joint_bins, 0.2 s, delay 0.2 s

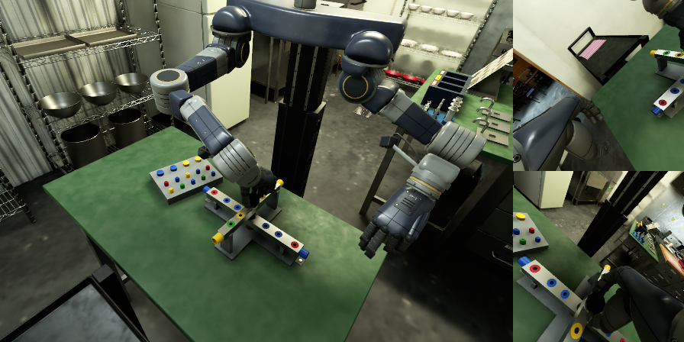R joints -6 83 -91 55 118 -101 -115, 395 64 980, 0 0 -100, -100 4 0, 34, tips 15 20 124, 24 68 126, 6 70 126, -10 40 66, -21 39 60. L joints 87 68 -67 104 80 -79 -11, 442 378 1059, 1 -1 -100, -94 35 -1, 37, tips 15 -21 125, 23 -72 125, 6 -73 125, -10 -40 66, -21 -39 59. Torso joints 626. Base. Camera 881 302 1527, -69 -33 -64, -48 88 6

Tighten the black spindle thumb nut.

158 125 127 166 119 176 194 41 128 130 127 128 126 127 128 127 127 128 128 127 129 128 127 128 127 128 128 128 128 128 98 128 128 128 128 128 128 128 128 128 128 128 128 128 128 128 129 128 128 128
